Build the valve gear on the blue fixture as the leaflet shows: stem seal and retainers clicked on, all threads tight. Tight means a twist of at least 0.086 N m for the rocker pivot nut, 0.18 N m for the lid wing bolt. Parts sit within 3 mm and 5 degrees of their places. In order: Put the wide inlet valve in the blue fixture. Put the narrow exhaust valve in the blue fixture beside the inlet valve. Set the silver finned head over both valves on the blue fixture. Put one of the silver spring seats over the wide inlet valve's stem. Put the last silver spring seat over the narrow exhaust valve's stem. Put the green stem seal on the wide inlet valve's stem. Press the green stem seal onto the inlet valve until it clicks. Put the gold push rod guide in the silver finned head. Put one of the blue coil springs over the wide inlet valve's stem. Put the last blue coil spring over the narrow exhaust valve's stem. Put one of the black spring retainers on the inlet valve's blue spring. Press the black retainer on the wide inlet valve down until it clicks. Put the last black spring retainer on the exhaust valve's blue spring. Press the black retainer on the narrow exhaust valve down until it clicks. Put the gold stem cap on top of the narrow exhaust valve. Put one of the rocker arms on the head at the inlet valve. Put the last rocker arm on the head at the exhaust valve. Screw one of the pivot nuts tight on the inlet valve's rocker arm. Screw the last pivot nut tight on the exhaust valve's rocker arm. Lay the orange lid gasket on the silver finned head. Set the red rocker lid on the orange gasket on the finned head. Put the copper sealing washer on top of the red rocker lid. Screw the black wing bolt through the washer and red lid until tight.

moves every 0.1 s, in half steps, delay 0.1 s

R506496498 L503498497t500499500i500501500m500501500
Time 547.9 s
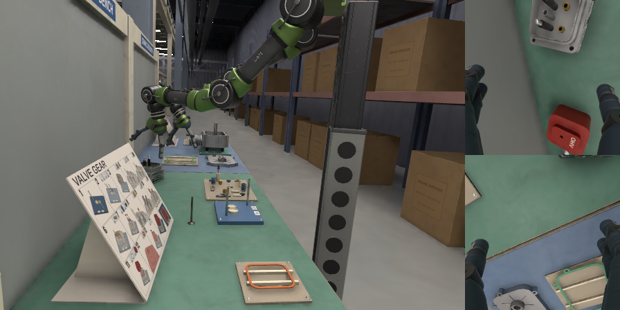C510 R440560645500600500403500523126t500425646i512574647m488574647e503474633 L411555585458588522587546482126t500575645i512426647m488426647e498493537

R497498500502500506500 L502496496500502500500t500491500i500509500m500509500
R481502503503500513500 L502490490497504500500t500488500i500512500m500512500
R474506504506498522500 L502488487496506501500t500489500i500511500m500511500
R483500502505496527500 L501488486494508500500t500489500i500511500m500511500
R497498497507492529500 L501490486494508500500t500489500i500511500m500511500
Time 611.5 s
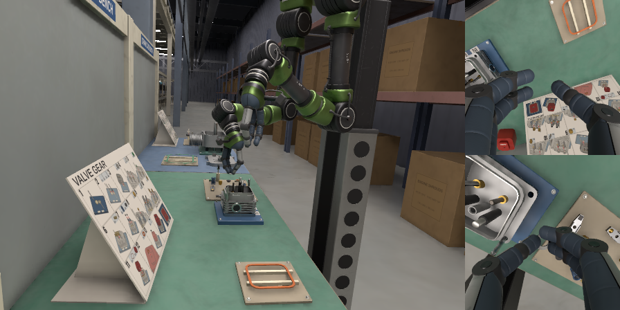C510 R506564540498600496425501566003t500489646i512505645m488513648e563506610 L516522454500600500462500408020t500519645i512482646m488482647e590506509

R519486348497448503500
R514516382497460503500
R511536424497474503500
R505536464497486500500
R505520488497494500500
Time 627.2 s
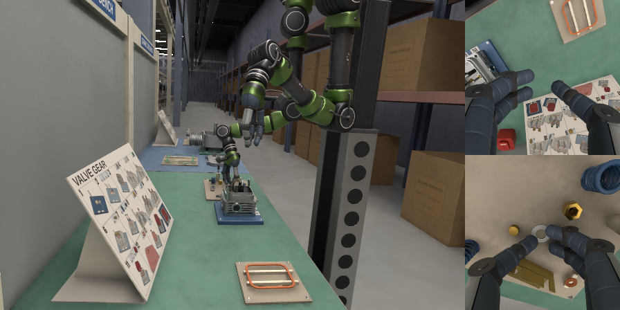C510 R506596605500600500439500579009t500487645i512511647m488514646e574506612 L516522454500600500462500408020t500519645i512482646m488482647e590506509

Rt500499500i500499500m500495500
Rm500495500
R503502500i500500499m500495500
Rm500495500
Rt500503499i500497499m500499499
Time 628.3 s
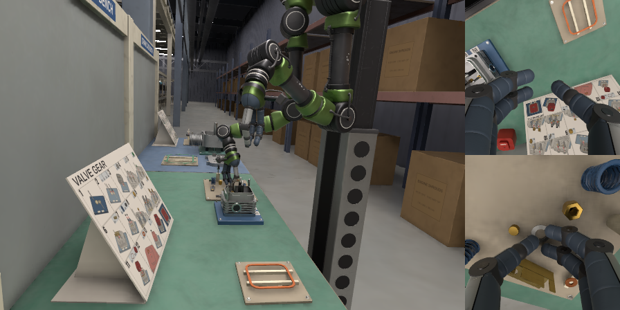C510 R506596605500600500439500579004t500487645i512512647m488505645e574506612 L516522454500600500462500408020t500519645i512482646m488482647e590506509

R501456502
R503438500
R503430500
R503434500
R503454500
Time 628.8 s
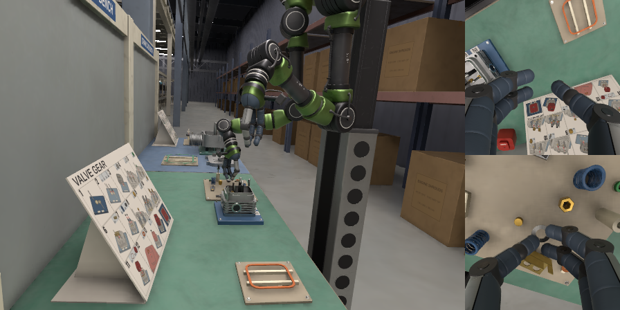C510 R506587605499600500439500579003t500488645i512512647m488505645e577506611 L516522454500600500462500408020t500519645i512482646m488482647e590506509

hold
hold
hold
hold
hold
hold
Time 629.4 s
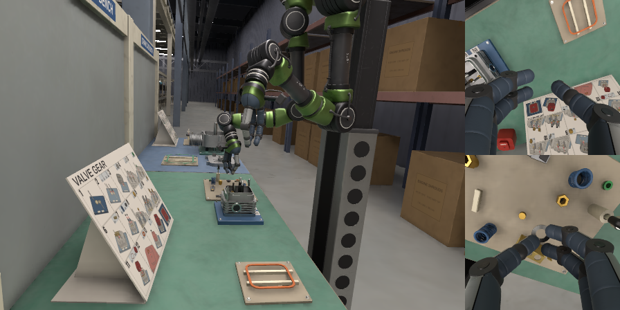C510 R506582605500600500439500579003t500488645i512512647m488505645e579505611 L516522454500600500462500408020t500519645i512482646m488482647e590506509

R500500500
hold
hold
R502500499
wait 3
B499502500
B496507500
B492515500
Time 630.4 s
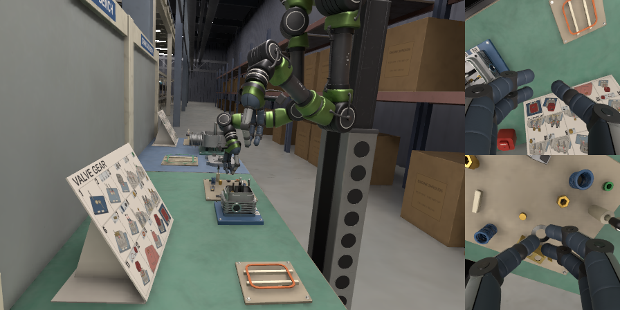C510 R506582604500600500439500579003t500488645i512512647m488505645e579505611 L516522454500600500462500408020t500519645i512482646m488482647e590506508

B488524500
R506496495 B484532500
B480540500
B477546500
B474552500
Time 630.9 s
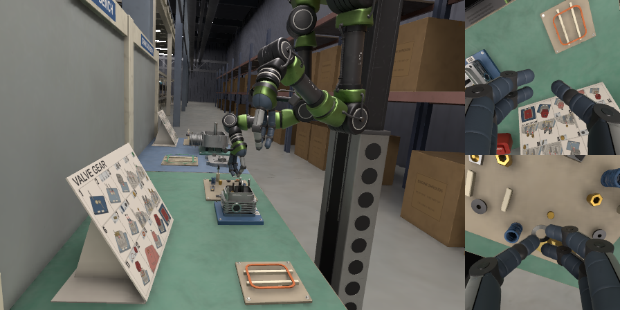C510 R514582593500600500439500579003t500488645i512512647m488505645e587505599 L524522443500600499462499408020t500519645i512482646m488482647e598506497

B471557500
B469561500
B468564500
B467566500
B467567499
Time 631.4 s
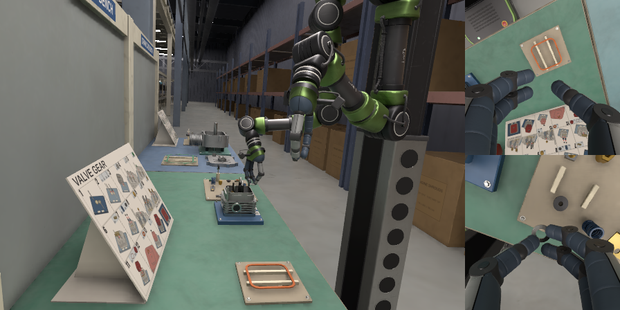C510 R532582566500600500439500579003t500488645i512512647m488505645e606505572 L543522416500600499462499408020t500519645i512482646m488482647e617506469

B467566499
B467564500
B468562500
B471559500
B473554500
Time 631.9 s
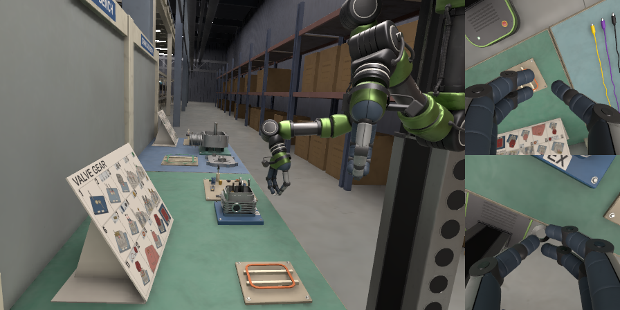C510 R553582534500600500439500579003t500488645i512512647m488505645e626505541 L564522384500600500461500408020t500519645i512482646m488482647e638506439

B476548500
B479542500
B483535500
B486527500
B490518500
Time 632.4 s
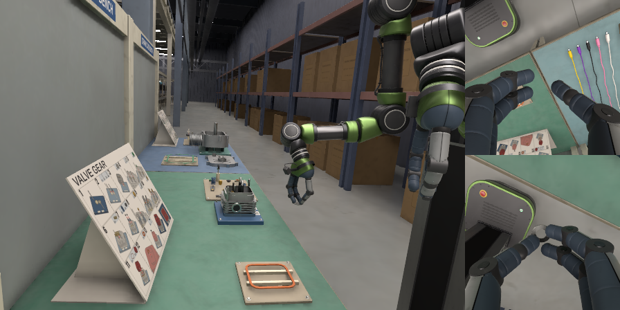C510 R568582512499600500439500579003t500488645i512512647m488505645e641505519 L579522362500600500461500408020t500519645i512482646m488482647e652506416

B495510500
hold
hold
hold
hold
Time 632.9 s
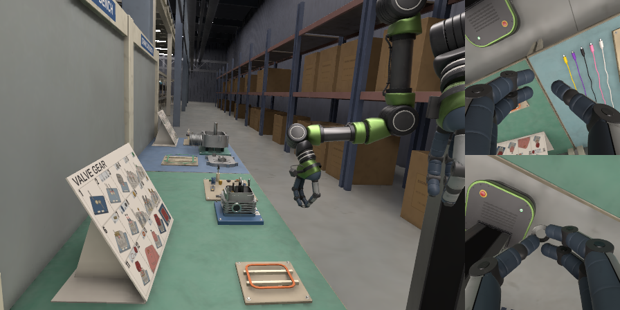C510 R572582508500600500439500580003t500488645i512512647m488505645e644505514 L582522358500600500461500408020t500519645i512482646m488482647e656506412

hold
hold
hold
hold
hold
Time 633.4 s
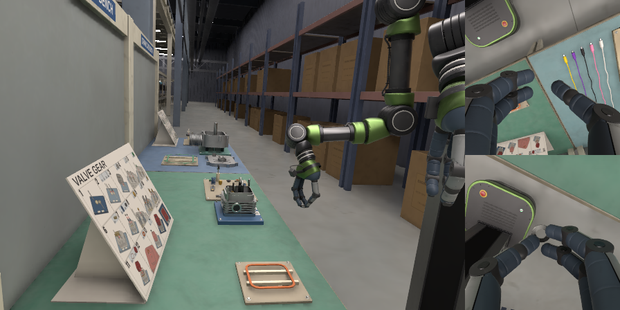C510 R571582508500600500439500579003t500488645i512512647m488505645e644505515 L582522358500600500461500408020t500519645i512482646m488482647e655506412

R484480506499488508500
R470458511500474518500
R448438516504458541500
R433430521509448559500
R416426526517436562500
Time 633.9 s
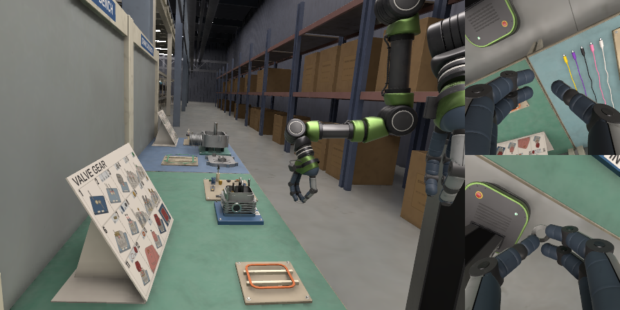C510 R567577509491600499431494572003t500488645i512512647m488505645e645505514 L581522358500600500461500408020t500519645i512482646m488482647e655506412

R402422530527426556500
R383420533540418542500
R370420537549412529500
R358428539557410517500
R351438540561408505500
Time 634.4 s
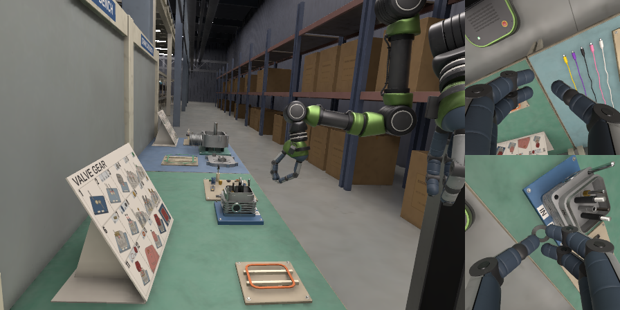C510 R545561515455589502414456524003t500488645i512512647m488505645e641506515 L582522358500600500461500408020t500519645i512482646m488482647e655506412

R353462538557408490500
R362486536551412474500
R386522531537426457500
R410554525524442442500
R439570516511462437500
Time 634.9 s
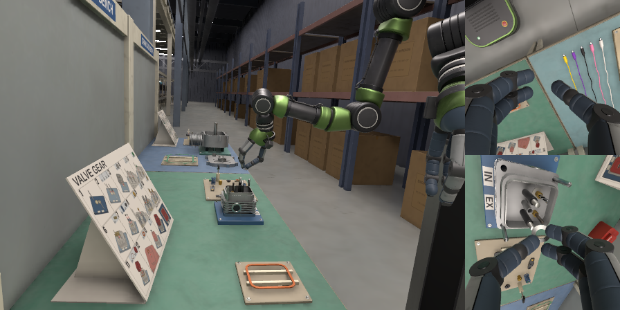C510 R516554523459591506418466453003t500488645i512512647m488505645e610504515 L581522358500600500461500408020t500519645i512482646m488482647e656506412

R464566510503478436500
R486546505500490452500
R497524503499496472500
hold
R506500500
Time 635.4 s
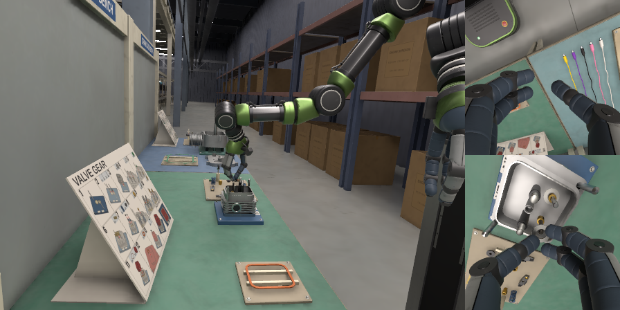C510 R508567525495600506422500437003t500488645i512512647m488505645e581492514 L581522358500600500461500408020t500519645i512482646m488482647e656506412

hold
hold
R497506503
R495514504
R497520505498502501500
